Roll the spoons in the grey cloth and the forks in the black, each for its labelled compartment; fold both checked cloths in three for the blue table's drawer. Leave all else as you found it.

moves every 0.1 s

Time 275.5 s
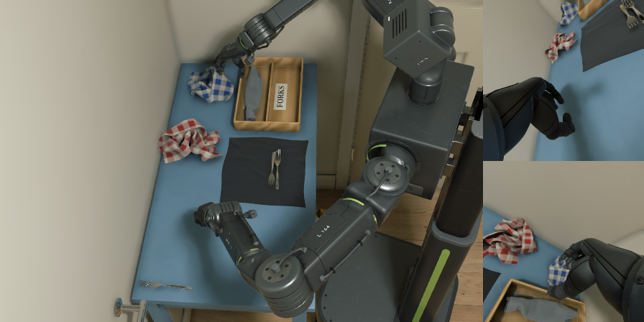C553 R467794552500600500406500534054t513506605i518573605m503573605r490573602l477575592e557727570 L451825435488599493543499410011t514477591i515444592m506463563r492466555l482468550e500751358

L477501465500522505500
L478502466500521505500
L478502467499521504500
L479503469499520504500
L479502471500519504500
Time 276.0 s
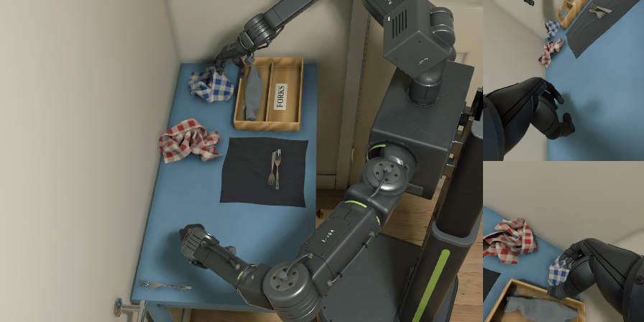C553 R467794552500600500406500534054t513506605i518573605m503573605r490573602l477575592e557727570 L441826421481598497514500401011t514477591i515444592m506463563r492466555l482468550e502752356

L480502473500517503500
L481502475500515503500
L482503478500513503500
L483503481500511503500
L483504484500508502500
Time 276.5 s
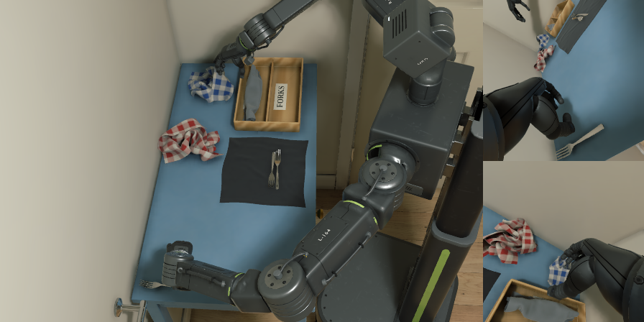C553 R467794551500600500406500534054t513506605i518573605m503573605r490573602l477575592e557727570 L433828411477597502493501400011t514477591i515444592m506463563r492466555l482468550e500754358

L484504486499505501500
L485506489
L485509491e486503516
L485512492e486507517
L486513494e487510517
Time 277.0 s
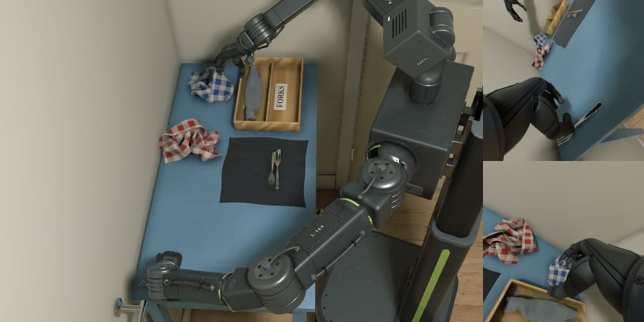C553 R467794551500600500406500534054t513506605i518573605m503573605r490573602l477575592e557726570 L425831406477597503488500401011t514477591i515444592m506463563r492466555l482468550e495756364

L489512495e490513514
L492509497
L496505498
L499502499
hold
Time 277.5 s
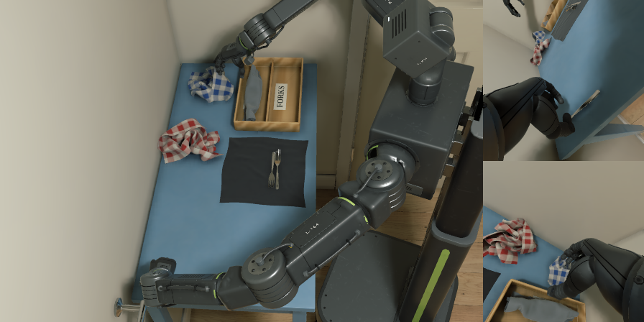C553 R467794551500600500406500534054t513506605i518573605m503573605r490573602l477575592e557726570 L422835404476597503488500401011t514477591i515444592m506463563r492466555l482468550e492760368

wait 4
L502498501
hold
hold
hold
L501504501500501500500
L500510501
L499515502500502500500e496514511
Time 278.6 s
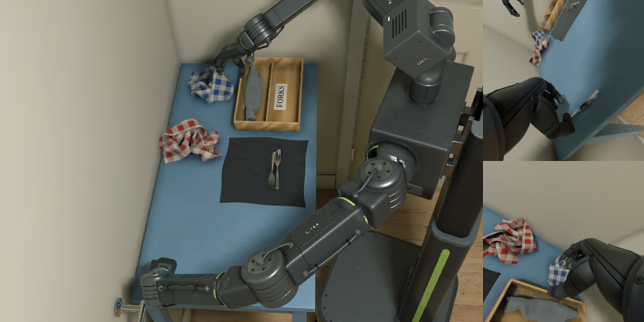C553 R467794551500600500406500534054t513506605i518573605m503573605r490573602l477575592e557726570 L422837404476597503488500401011t514477591i515444592m506463563r492466555l482468550e492761368

L499517501e496518511
L500516501e498518509
L501513500
L501509500
L502507501
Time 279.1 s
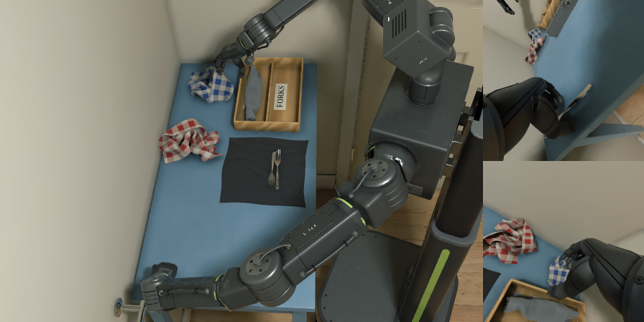C553 R467794551500600500406500534054t513506605i518573605m503573605r490573602l477575592e557727570 L421843404477597503486500401011t514477591i515444592m506463563r492466555l482468550e491767371

L501505501
Le500508503
L501501500
hold
hold
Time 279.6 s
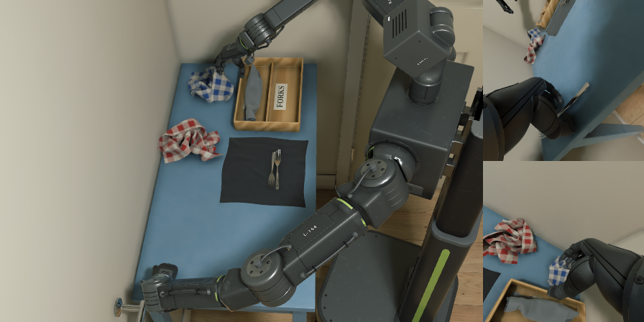C553 R467794552500600500406500534054t513506605i518573605m503573605r490573602l477575592e557727570 L421844405476597503486500401011t514477591i515444591m506463563r492466555l482468550e491769372

hold
Lt500497499i500502500
Lt500495499i500505500
Lt500495500
Li500504500
Li500504500
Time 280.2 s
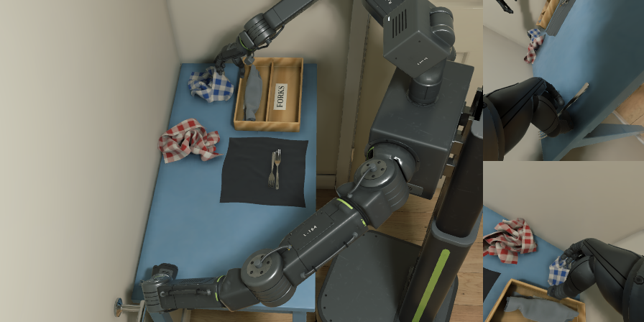C553 R467794552500600500406500534054t513506605i518573605m503573605r490573602l477575592e557727570 L421845405476597503486500401004t514472590i515448591m506463563r492466555l482468550e491769372

Li500504501
Lt500499500i500504501
Lt500497500i500504501
Lt500496500i500505500
Lt500496500
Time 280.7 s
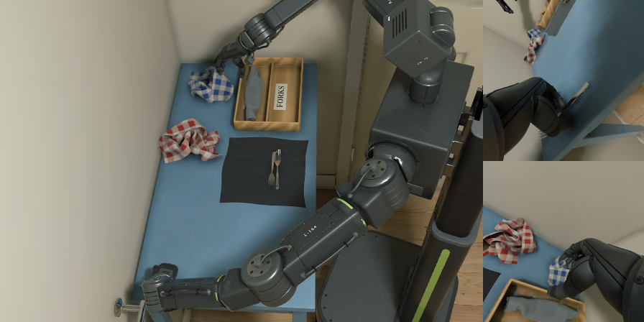C553 R467794552500600500406500534054t513506605i518573605m503573605r490573602l477575592e557727570 L421844405476597503486500401000t514470591i516454592m506463563r492466555l482468550e491769372

Lt500500499i500501499
Lt501498498i501503498m500500498r500500499l500499499
Lt501497498m500500497r500500497l501500498
Lt501496498i501504499
Li500503499m500500497l501500498
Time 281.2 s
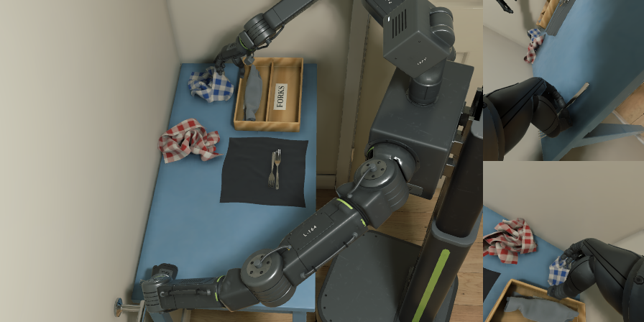C553 R467794552500600500406500534054t513506605i518573605m503573605r490573602l477575592e557727570 L421845405476597503486500401000t515469590i516455591m506463560r492466553l483468548e491769372

Lm500500497r499500498l500500498
Li500503499r499500498l500500498
Lm500500497r500500498l500500498
Lr500499498l500499499
L501499500m500500498l500499499
L501498500m500500498
L501495500r500499499l500499499
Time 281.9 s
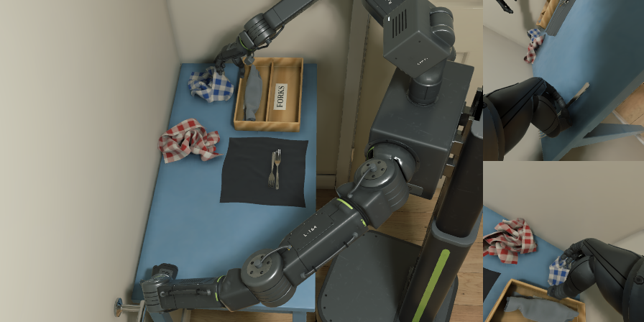C553 R467794552500600500406500534054t513506605i518573605m503573605r490573602l477575592e557727570 L421844404476597503486500401000t515469590i516455591m506463555r492465549l482466545e491769372

L501492500
L502488500t500498500i500502499m500500501
L502486501t500499500m500500502r500500501l500500501
L502485501
L501485501t500498499m500500502
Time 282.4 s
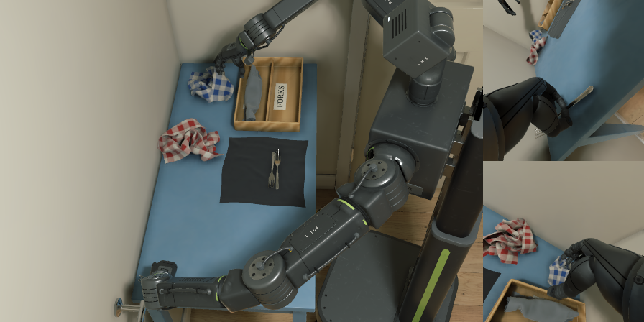C553 R467794551500600500406500534054t513506605i518573605m503573605r490573602l477575592e557727570 L421840404476597503486500401000t515469590i516455591m506463556r492465550l482466545e492766370

L501485500
L501486501
L501488501
L501491501
L501494500
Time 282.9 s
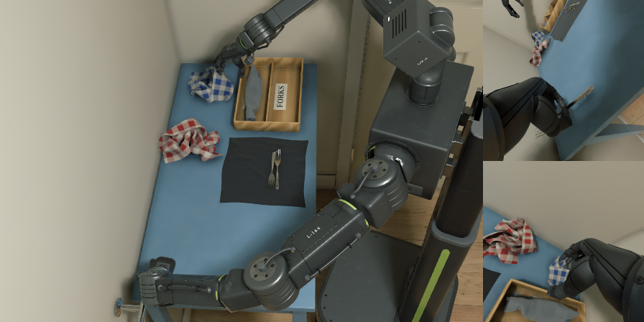C553 R467794552500600500406500534054t513506605i518573605m503573605r490573602l477575592e557727570 L421835405476597503486500401000t515469590i516455591m506463557r492465550l482466545e493764368

L502496500
hold
hold
hold
L505497505500499500500
L509494509500497499500
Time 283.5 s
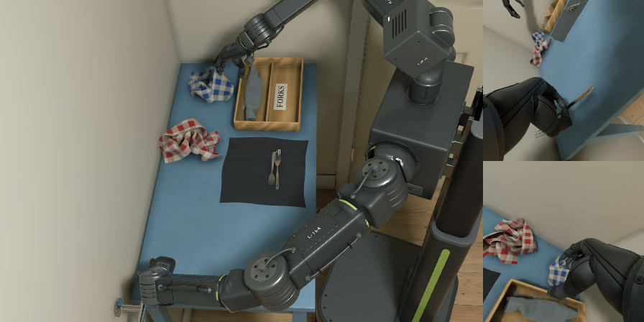C553 R467794552500600500406500534054t513506605i518573605m503573605r490573602l477575592e557727570 L421835405476597503486500401000t515469590i516455591m506463557r492465550l482466545e493764367

L516489517499495498500
L521485523498492497500
L527482530498490497500
L530482533498489497500
L531484534499488497500i500503498r500501501e508486489
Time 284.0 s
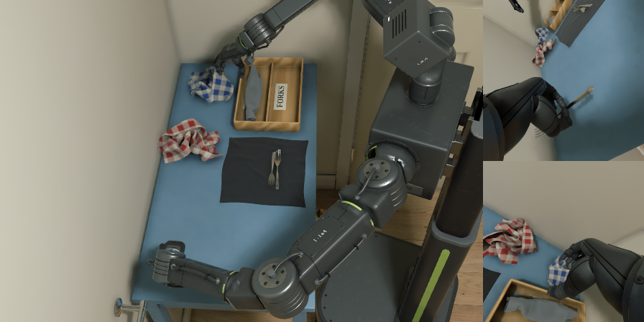C553 R467794552500600500406500534054t513506605i518573605m503573605r490573602l477575592e557727570 L430829414480598498498497400000t515469590i516455591m506463557r492465550l482466545e497759361

L530488533499488497500i501503498
L529492532499487497500t500497499i501504498m500500499r500500499
L528496530499487497500l500500499
L528498531500486497500m500500498
L528499531500485497500
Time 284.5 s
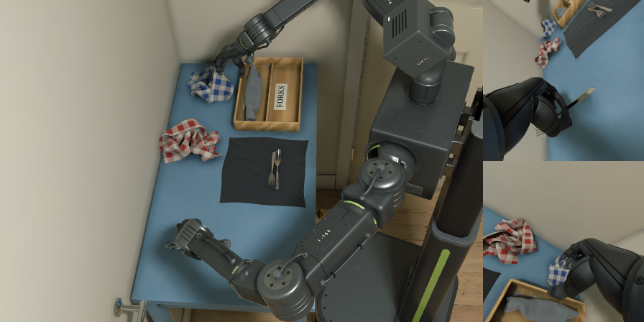C553 R467794552500600500406500534054t513506605i518573605m503573605r490573602l477575592e557727570 L442827427484598492516495401000t514469590i516456591m506463556r492465549l482466545e499755359

L529499533500484498500r500499499
L530500533500483498500
L531500534499482498500
L531500534499480497500
L530500535499479498500e484504518
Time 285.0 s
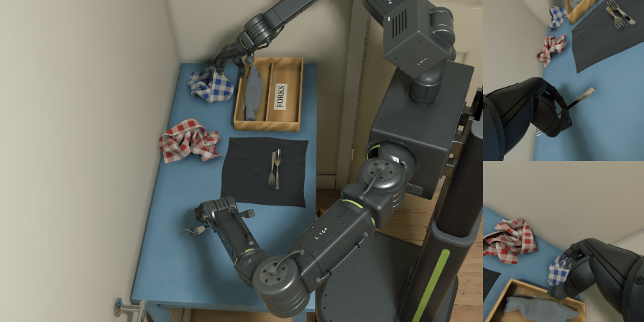C553 R467794552500600500406500534054t513506605i518573605m503573605r490573602l477575592e557727570 L454827441490599488540493409000t514469590i516456591m506463555r492464548l482466544e497756361

L530500536500479498500e482506522
L530500536500479499500e480508527
L531500536500478498500e479511531
L531501535500478498500e478512536
L531501535500478498500
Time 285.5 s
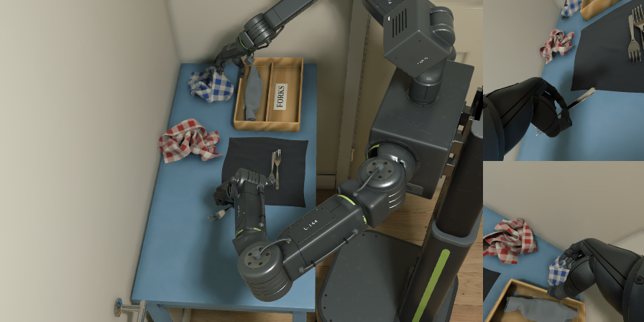C553 R467794552500600500406500534054t513506605i518573605m503573605r490573602l477575592e557726570 L466827456498599485566491425000t514469590i516456591m506463555r492464548l482466544e489759372

L530501534500478498500
L530501534499478498500e479511549
L530501533499479498500e479503554
L529501533499480499500e480494561
L528502532499481499500e481480564
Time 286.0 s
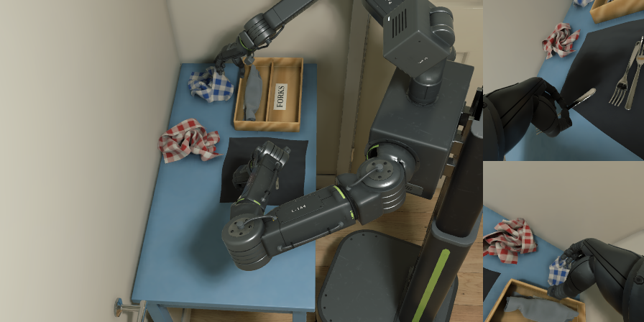C553 R467794552500600500406500534054t513506605i518573605m503573605r490573602l477575592e557727570 L479828470505599485585488449000t514469591i516456591m506463555r492464548l482466544e480762392

L527502530500481499500e485467570
L525502528500482498500e491462571
L523501526499482499500e497467567
Re498499499 L522501524499484499500e503474561
L521501523499485499500t501496498e506480554
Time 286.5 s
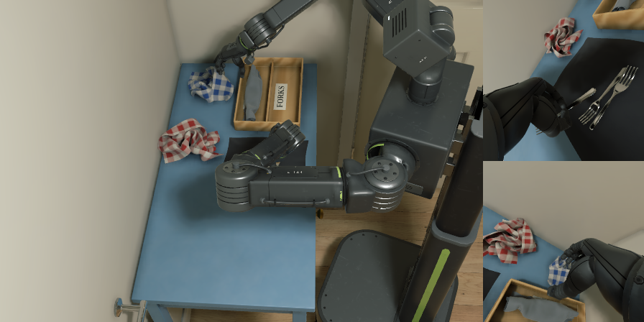C553 R467794552500600500406500534054t513506605i518573605m503573605r490573602l477575592e557726570 L489829482511598486595486473000t514469591i516456591m506463555r492464548l482466544e476750420

Re499504500 L520502521500487499500e508486547
L518502519500488499500e509489540
L516503517500491499500e510491535
L514503515500493499500e511490532
L512503512500495499500e510492526
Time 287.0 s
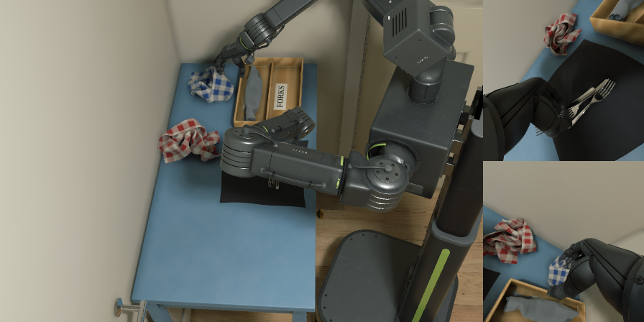C553 R467794552500600500406500534054t513506605i518573605m503573605r490573602l477575592e557727570 L497831490514598488598485489000t514469590i516456591m506463555r492464548l482466544e480744438

L509502510500496500500i500502499e508493520
L508504507t501498499i500501500r500501501e507496517
L506507506500499500500m500500501l501500501e507498516
L505510505m500500502r500501502
L505512505i500501499
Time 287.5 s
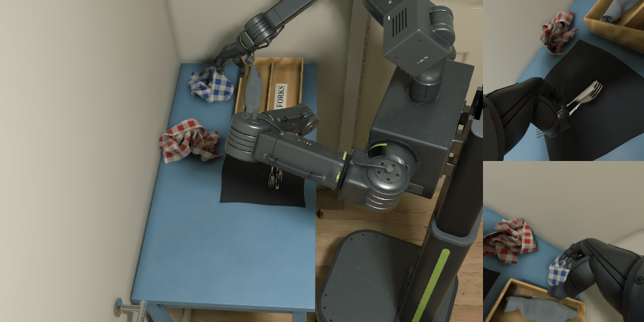C553 R467794552500600500406500534054t513506605i518573605m503573605r490573602l477575592e557727570 L500833494515598488599484493000t515469591i516456592m506463556r492465550l482466545e483742446

L505514504
L504516503
L504516502
L503514502
L503511501
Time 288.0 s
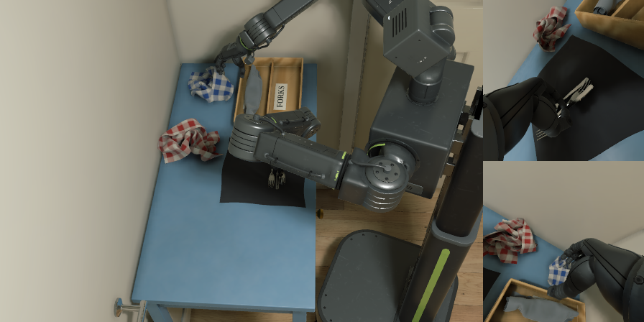C553 R467794552500600500406500534054t513506605i518573605m503573605r490573602l477575592e557727570 L501840496515598488598484493000t515469590i516456591m506463557r492465550l482466545e484748449

L502508501
hold
hold
hold
hold
hold
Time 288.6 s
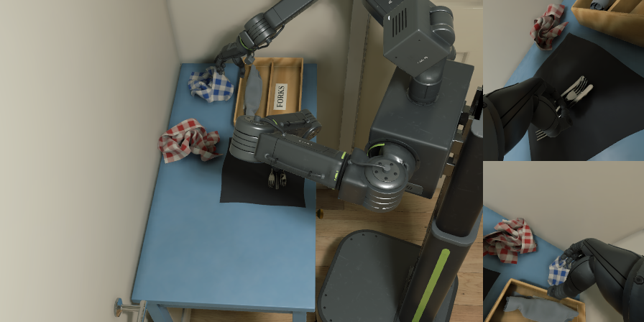C553 R467794552500600500406500534054t513506605i518573605m503573605r490573602l477575592e557727570 L502842496515598488598484493000t515469590i516456591m506463557r492465550l482466545e485750450

Lt500497499i500502499l500500501
L499500498
hold
hold
hold
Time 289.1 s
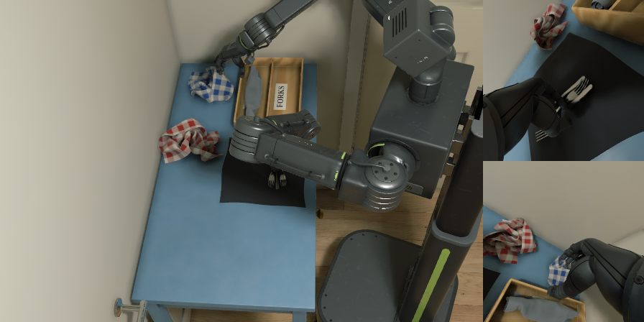C553 R467794552500600500406500534054t513506605i518573605m503573605r490573602l477575592e557727570 L501842496515598488598484493000t515468591i516456591m506463557r492465551l482466546e485750449

hold
Lt500499499i500501499
Lt500501500i500501500
Li500499500
Lt500502500i500498500
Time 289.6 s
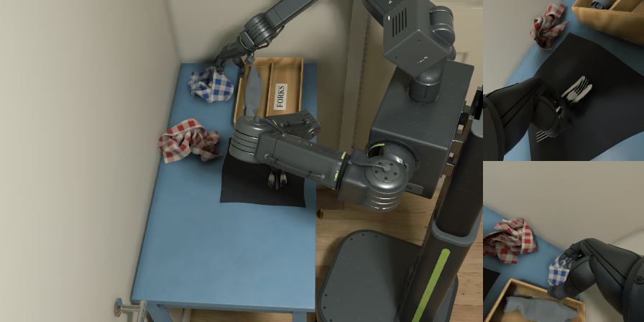C553 R467794552500600500406500534054t513506605i518573605m503573605r490573602l477575592e557727570 L501842496515598488598484493000t515469591i516456591m506463557r492465551l482466546e485750449

Lt500501500i500499500
Lt500501500i500498500
Lt500503500i499497500
Lt500502500i499496500m500500502r500500502l500500501
Lt500501500m500500504r500501502l500501502
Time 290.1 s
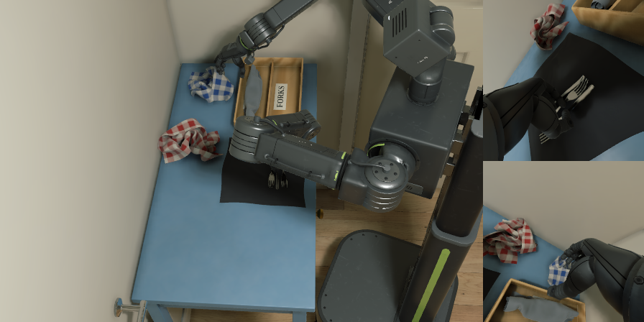C553 R467794552500600500406500534054t513506605i518573605m503573605r490573602l477575592e557727570 L501842496515598488598484493002t515472591i515452591m506463558r492465552l482466547e485750449

Lm499500504r500501504l500501502
Lt500502500i500497501m499501503l500501502
Lm500500502
Li500497500l500500501
Lm500500501l500500501
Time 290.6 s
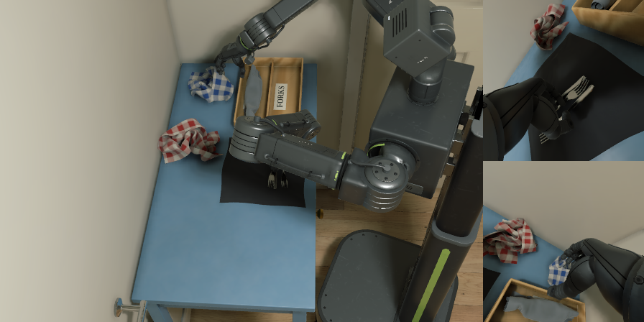C553 R467794552500600500406500534054t513506605i518573605m503573605r490573602l477575592e557727570 L501842496515598488598484493005t515474591i515449591m506463562r492466555l482467549e485750449

Lt500502500i499496500r500500501
Li499496500
Li499496501
hold
Lt499503500i499496501
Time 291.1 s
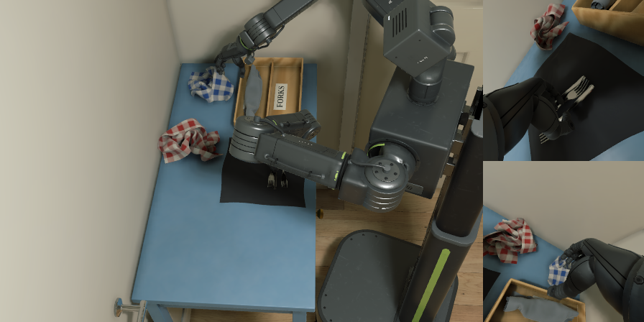C553 R467794552500600500406500534054t513506605i518573605m503573605r490573602l477575592e557727570 L501842496515598488598484493008t515475591i514445591m505464562r492466556l482467550e485750449

hold
L501498499i499496500
L501495499
L501490499
L500485499i500501500e500488499
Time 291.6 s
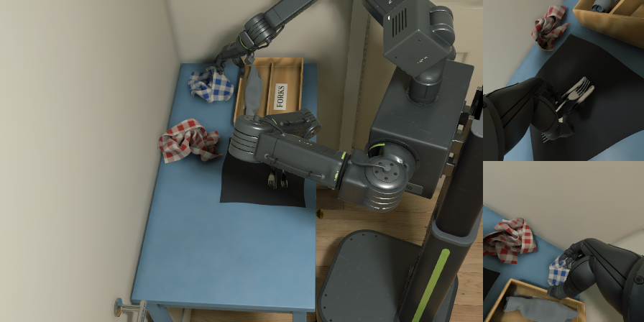C553 R467794552500600500406500534054t513506605i518573605m503573605r490573602l477575592e557727570 L501840496515598488598484493013t514478591i514441592m505464562r492466556l482467550e485749449

L500481499i500503500e501481500
L500479499e503474502
L500479495t500501500i500501500e503473500
L498480489501501500500
L493481478502503501500t500502500i500498500
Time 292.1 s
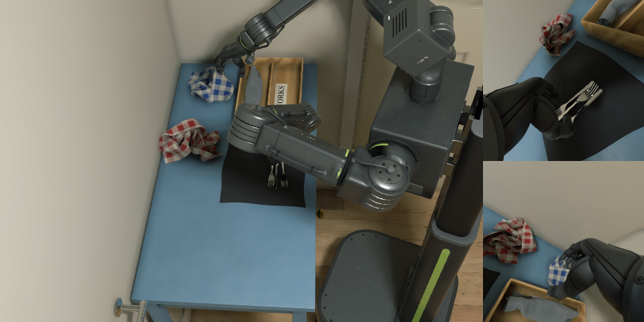C553 R467794552500600500406500534054t513506605i518573605m503573605r490573602l477575592e557727570 L501832494514598489598485492013t514479591i514443592m505464562r492466556l482467550e485739449

L488481465503505502500
L484481454504507502500t500503500i500497500e486476451
L482481447505508502500e487475441
L482483444505508502500t500503500i500497500e490477436
L483485446505508502500e494481434
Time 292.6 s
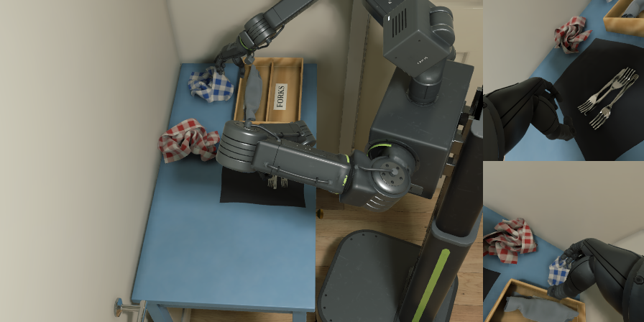C553 R467794552500600500406500534054t513506605i518573605m503573605r490573602l477575592e557727570 L493824475511599495597489481018t514482590i514439592m505464562r492466556l482467550e480729429

L486487453504507502500t499503500i499497500
L489490464503505502500
L493494477502503501500t500501500e501500464
L497497488e500503479
Le500504491
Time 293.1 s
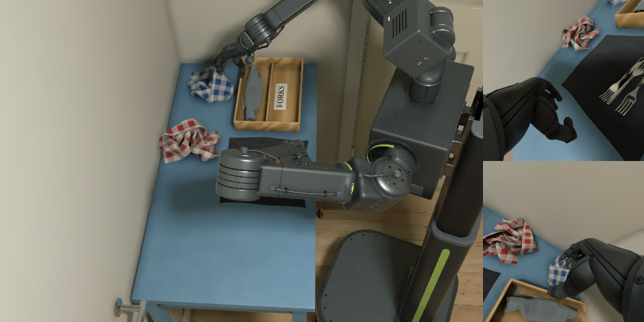C553 R467794552500600500406500534054t513506605i518573605m503573605r490573602l477575592e557727570 L490821463509600498596491474021t513484590i513437592m505464562r492466556l482467550e480726408

hold
hold
hold
R501499499 B499499501
B495493511
B488482528
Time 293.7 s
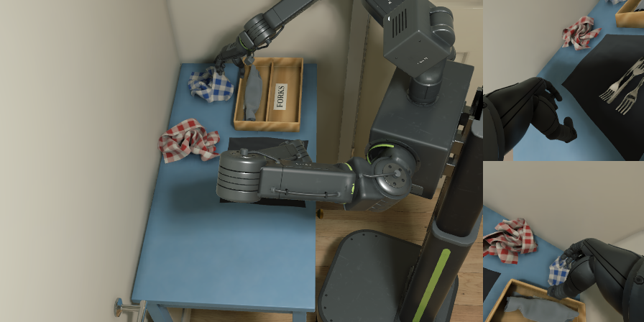C553 R466794551500600500406500534054t513506605i518573605m503573605r490573602l477575592e557727570 L490821462509600498597491475021t514484590i513437592m505464562r492466556l482467550e481727407

B481471546
B477463558
B476460561
B477464555
B482473542
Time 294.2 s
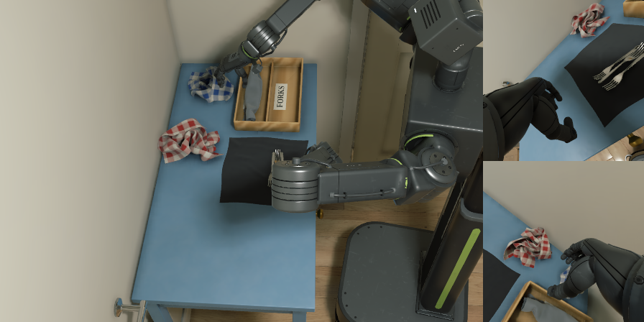C553 R468793538499600500401499515054t513506605i518573605m503573605r490573602l477575592e552727573 L508821456509600500599491494021t514484590i513437592m505464562r492466556l482467550e509727399

B491486523
hold
hold
hold
hold
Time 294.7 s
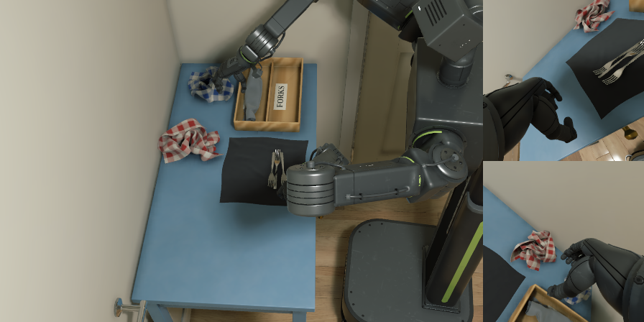C553 R467794535500600500401500511054t513506605i518573605m503573605r490573602l477575592e551727574 L510821454509600500600491498021t514484590i513437592m505464562r492466556l482467550e515727398

hold
hold
hold
hold
hold
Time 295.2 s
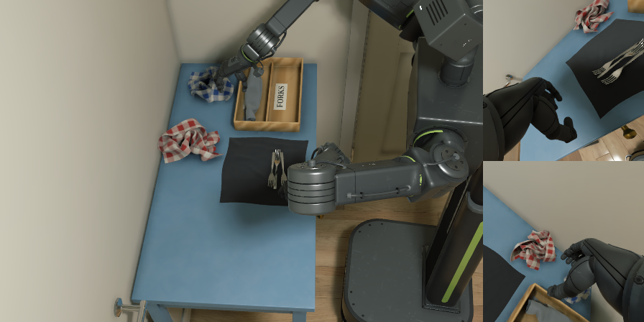C553 R468794535500600500401500511054t513506605i518573605m503573605r490573602l477575592e551727574 L511821454509600500600491498021t514484590i513437592m505464562r492466556l482467550e515727398

hold
hold
hold
Lt500501500
Lt500503505i500496506m500500506r500501502
Lt500510511i501487512m499493523r499501515l501502507
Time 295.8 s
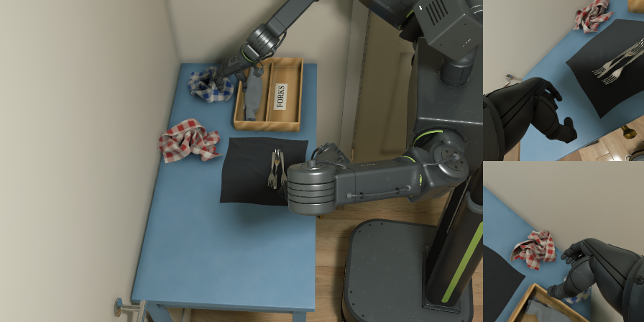C553 R468794535500600500401500511054t513506605i518573605m503573605r490573602l477575592e551727574 L511821454509600500600491498023t514485591i513436593m505464563r492466556l482467550e515727398

Lt501519513i501479512m498471539r498488536l500497527
Lt501522508i503480506m498453536r497461544l497473540
Lt499516503i504489501m499457520r498449532l491450531
Li503496500m500471505r499458512l494449510
Lt498503500i502499500m500487500r500475500l499470497
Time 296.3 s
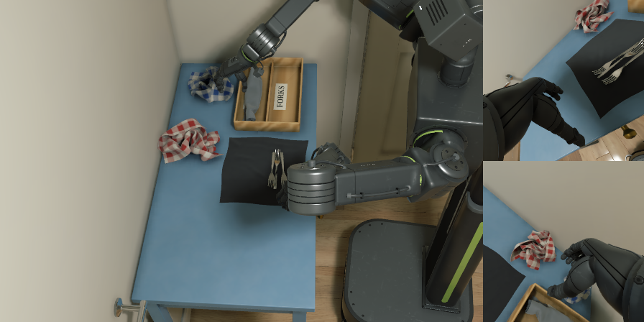C553 R468794535500600500401500511054t513506605i518573605m503573605r490573602l477575592e551727574 L511821454509600500600491498081t513509604i517412604m503416606r489422604l475425592e515727398

Lr500488498l501487494
Rt500501500r500499500l500499500 Lt500499500i500502500m500500499r500497499l501496498
R503501499t500506500i500497500m500498500 L501500500
R506503498t500502500r500498500l500498500 L501501501t500496501i500503501m500503500r500503500l500502501
R510506496t500505500 L500502502i500502501m500503500r500503500l500502501
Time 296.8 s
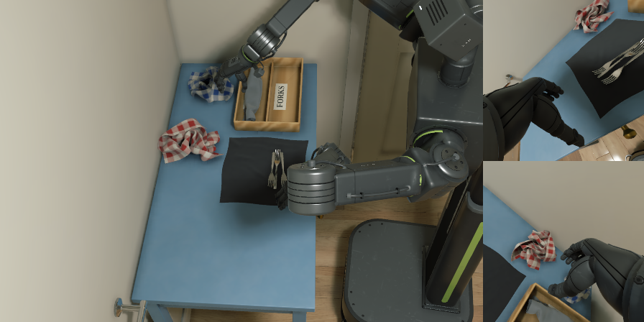C553 R469794535500600500401500511050t513509605i518571605m503572605r490572602l477574592e551727574 L511821454509600500600491498081t513508604i517413605m503413605r489413602l477414587e514727398

R514508495t500499500 L500502504500501501500t500495501i500505501m500504500l500502501
R518511493t500503500i500498500m500499500r500498500l500499500 L500503505t500495501i500503501m500501500r500504500l500502501
R521513492t500499500i500499500r499500500 L500504506500501502500t500499500i500499500m500501500r500502500
R525516490500499500500t500502500i500499500r499497500l500498500 L500505507t500497500i500503499m500505500r500504500
R527518489t500509499i500495500m500497500r500497500l500497500 L499505507500501502500t500496500i500503500r500504500
